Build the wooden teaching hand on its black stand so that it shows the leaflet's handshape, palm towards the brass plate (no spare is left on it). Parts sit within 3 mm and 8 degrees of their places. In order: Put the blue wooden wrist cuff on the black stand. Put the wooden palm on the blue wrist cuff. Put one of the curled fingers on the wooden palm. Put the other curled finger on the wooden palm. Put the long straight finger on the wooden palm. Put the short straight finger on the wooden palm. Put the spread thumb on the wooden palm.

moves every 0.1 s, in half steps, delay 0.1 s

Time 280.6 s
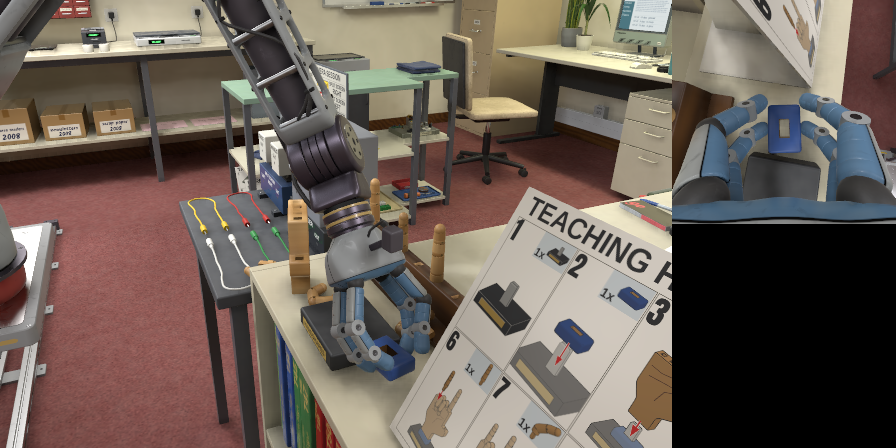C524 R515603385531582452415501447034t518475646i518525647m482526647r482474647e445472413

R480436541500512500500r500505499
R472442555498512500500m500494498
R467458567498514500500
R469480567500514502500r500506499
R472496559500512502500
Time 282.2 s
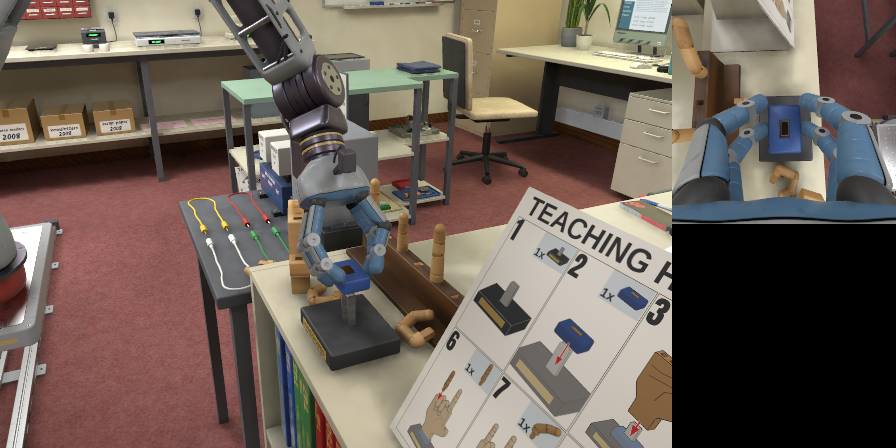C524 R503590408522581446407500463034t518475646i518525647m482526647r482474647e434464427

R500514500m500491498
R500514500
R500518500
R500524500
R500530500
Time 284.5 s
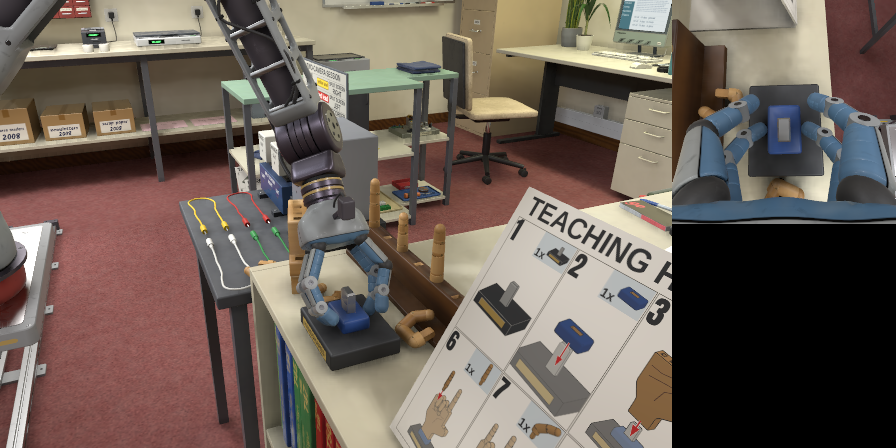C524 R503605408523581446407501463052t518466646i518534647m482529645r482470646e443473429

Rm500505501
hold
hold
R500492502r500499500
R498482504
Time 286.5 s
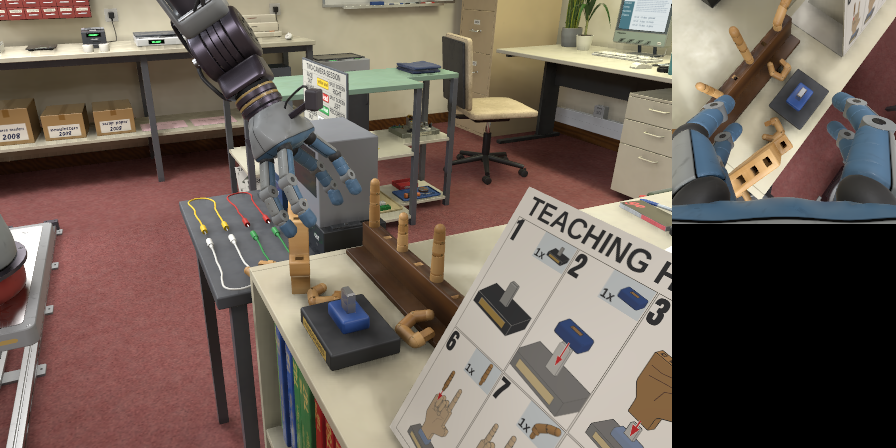C524 R492574427552581474455500411107t518438647i518561647m482561646r482439647e407449423

R470490551500458500500
R472498551502460502500
R474504551502460502500
R478510543500464500500
R483514535500468500500
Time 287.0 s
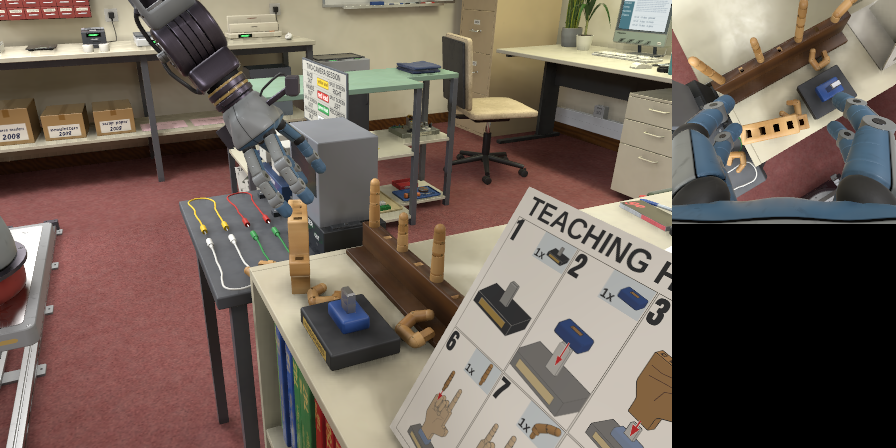C524 R485573441558582495492500400107t518438647i518561647m482561646r482439647e397446422

R491514524500476500500
R495512514500486500500
hold
R500502502502498502500
hold
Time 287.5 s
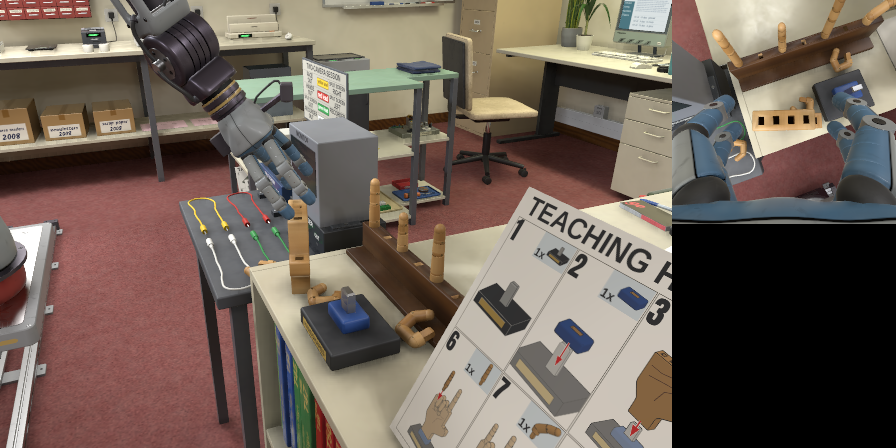C524 R483576446558582504507499400107t518438647i518561647m482561646r482439647e398447423

R500500500500500500500
hold
hold
R502506500
R506514500t500504500i500499500m500498500r500501500
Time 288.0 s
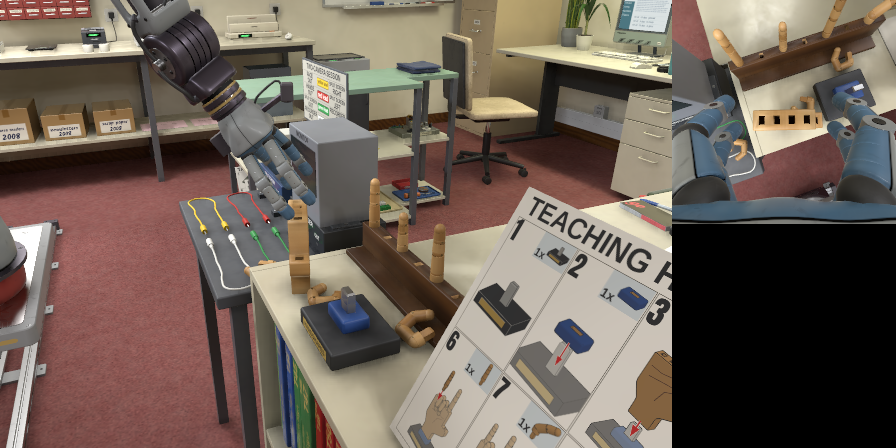C524 R483576446557582504507500400107t518438647i518561647m482561646r482439647e398447422

R508526502t500503500
R510532502t500507500i500493501m500491501r500507501
R510532500t500501500i500499500m500498500r500501500
R508526500i500499500m500497500r500501500
R504518500t500504501i500492501m500492501r500508501
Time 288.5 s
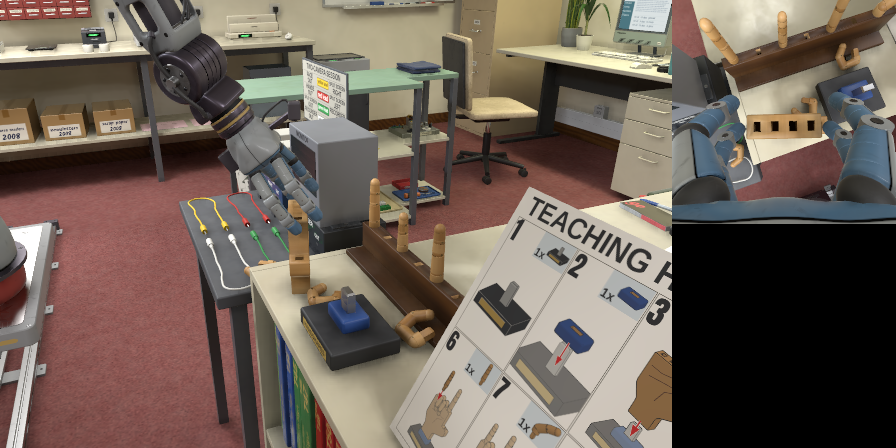C524 R485583446557582504507500400098t518443647i518558647m482556647r482443647e406449425

R504510500t500499500i500500499m500502500r500500499
R502504500
Rm500506499r500496499
hold
Rt500504500i500496500m500497500r500504500
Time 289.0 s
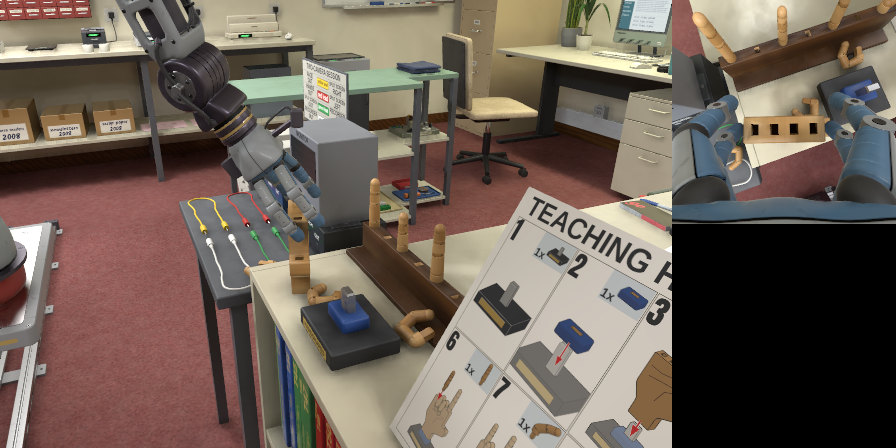C524 R486585446557582504507500400100t518442647i518558646m482558647r482442647e409451426

Rt500507500i500494500m500495500r500505500
Rm500495500
Rt500503500i500494500m500495500r500505500
Rm500495500r500505500
Rr500501500
Rt500502500m500499500
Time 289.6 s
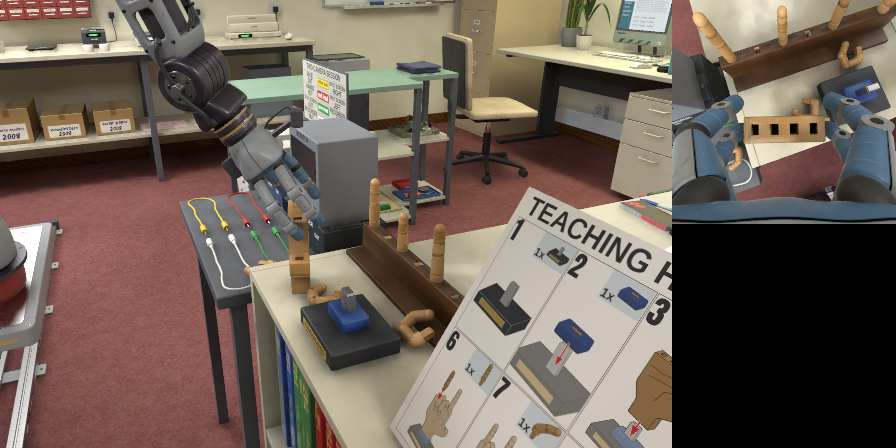C524 R486585446557582504507500400086t518448647i518550646m482553646r482447646e409451426

Rt500501500i500499500m500499500r500501500
Rt500504500i500491500m500491500r500510500
Rt500510500i500481499m500480500r500520500
Rt500517499i500473497m500471498r500529498
Rt500512499i500482498m500475499r500525499
Rt500493500i500515501m500497500r500503500
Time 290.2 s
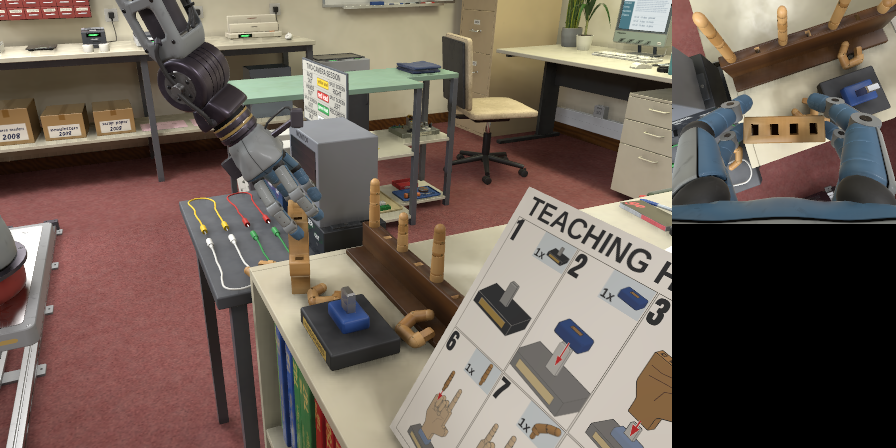C524 R486585446558582504507500400052t518461646i518529645m482551646r482449646e409451426

Rr500504500
R500498500m500496500
R500492500r500506501
R500486500m500494501r500507501
R500480500m500493501
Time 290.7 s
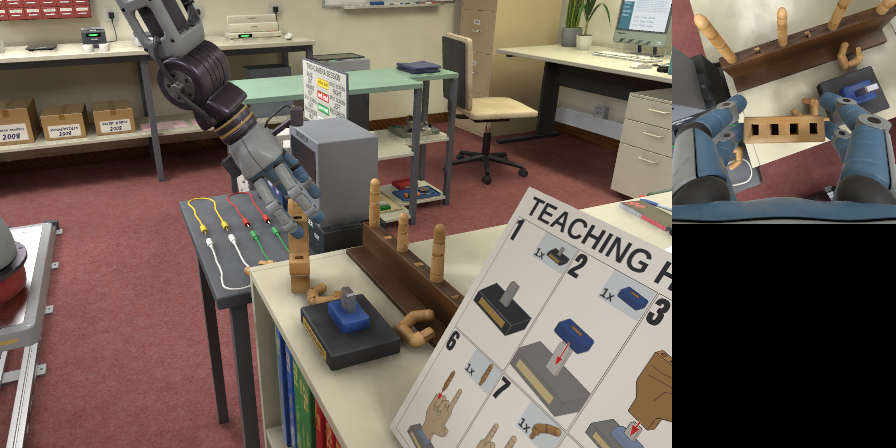C524 R486584446557582504507500400080t518451647i518548647m482552646r482448646e409450426

R500480500r500508500
R500484500m500492500r500508500
R500490500m500491500r500509500
Rm500490500r500509500
Rr500510500
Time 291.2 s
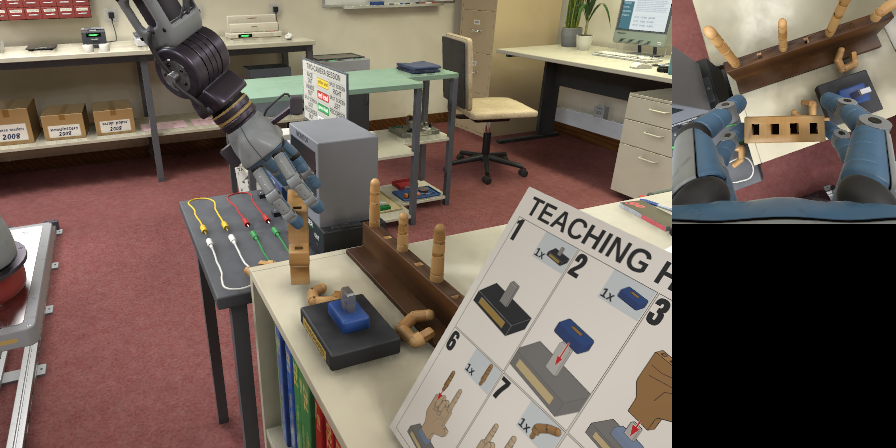C524 R486580446557582504507500400081t518451647i518548647m482552647r482448647e405449425

Rm500489500r500511500
hold
R500494498500498500500m500488500r500512500
R500482496500496498500r500512499
R504466490500492498500m500487499r500513499
R509454482502488498500m500486499r500513499
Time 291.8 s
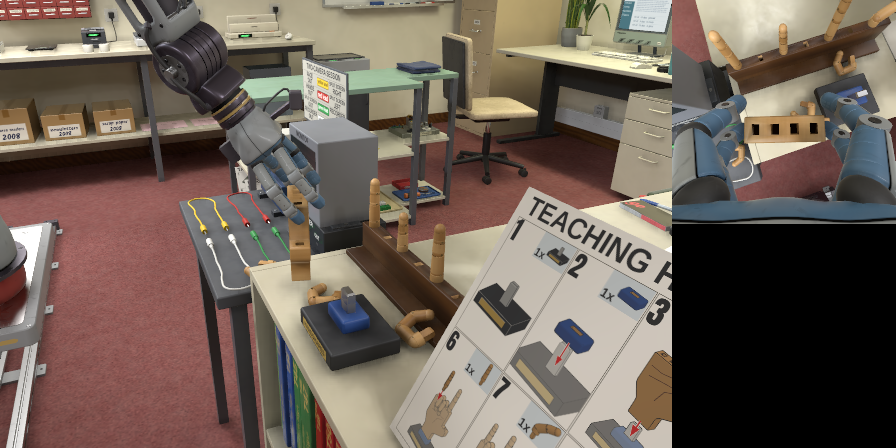C524 R486578446558581505510500400081t518451647i518548647m482552647r482449646e403448424

R517442467502486496500
R524436453500486496500m500485500r500514500
R530442439498486498500r500515500
R537454428496486500500m500485500r500516500
R543468420496486500500m500484500
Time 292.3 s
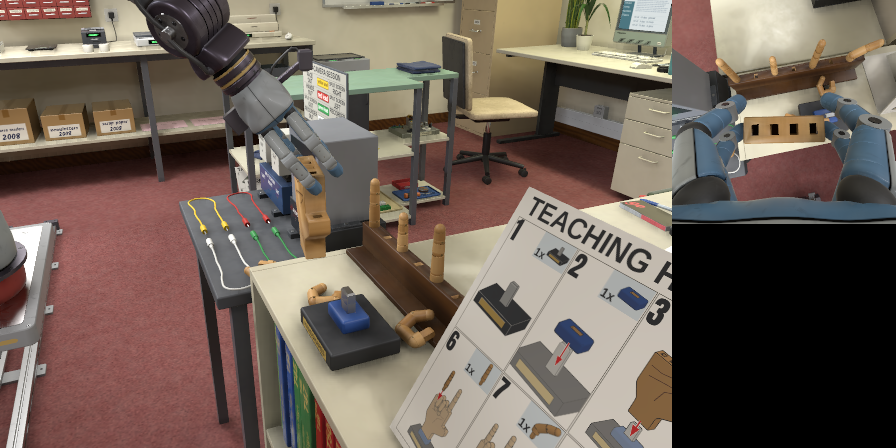C524 R492563434559580513522499403081t518451647i518548647m482551646r482448646e392444415

R545484416498486500500r500517500
R541498422498486502500m500483500
R533510435498488504500r500518500
R524514451500490502500m500482500r500519500
R517514469500492502500
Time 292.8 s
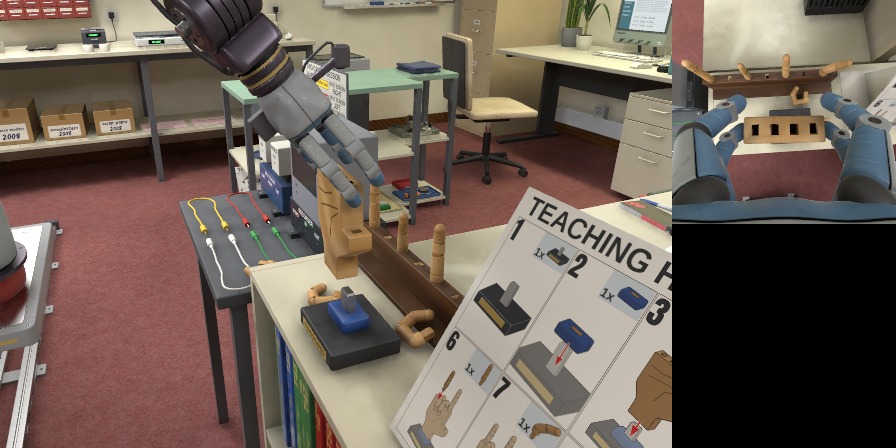C524 R503561414555581520535499406081t518451647i518548647m482552646r482449646e400446408

R509508484500496500500m500481500r500519500
R504504494500498500500m500480500r500520500
hold
Rm500479499
Rr500521499
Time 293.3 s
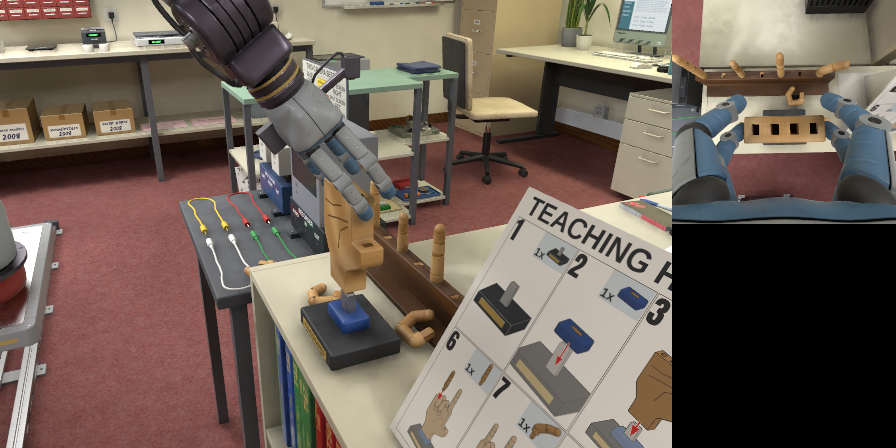C524 R505563412554582521538499407081t518451647i518548647m482552646r482449647e402447407

Rm500478499
Rr500522499
R500502500m500477499
R498506500r500523499
R498510500m500476499
R498512500
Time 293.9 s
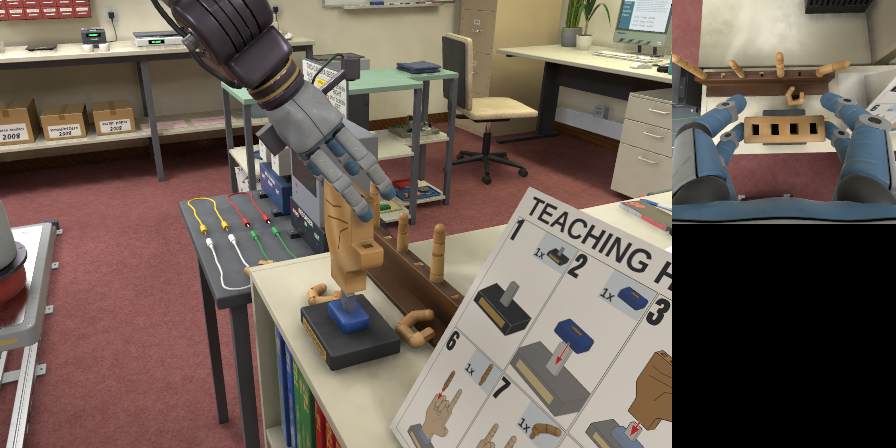C524 R505563412554582521537499407081t518451647i518548647m482551646r482449647e403447407

R500514500m500475498r500524498
R500516500r500525498
R498522498
R498526498m500474498
R500526500r500526498
